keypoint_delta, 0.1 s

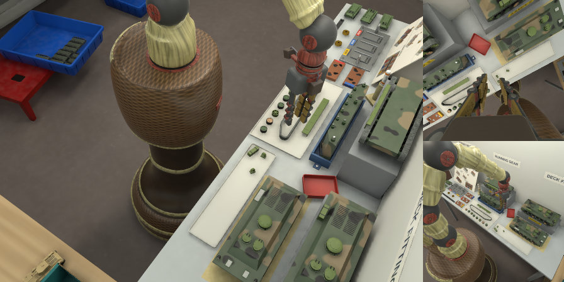R 235 807 682, -1 100 -2, -88 -1 -48, 31. Base. Camera 1089, 0 80 59, 100 0 0

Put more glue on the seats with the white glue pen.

R533492543504499499501500504 B500500500
